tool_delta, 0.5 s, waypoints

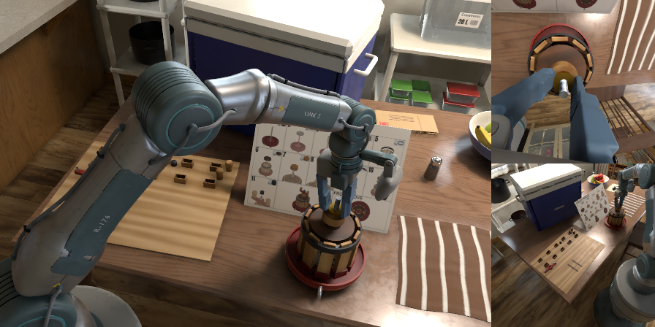R 243 727 648, 11 99 -8, 84 -14 -53, 32. Base. Camera 1706, 2 67 74, 100 -2 0

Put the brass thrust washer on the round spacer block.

R500500500500500500511 B500500500
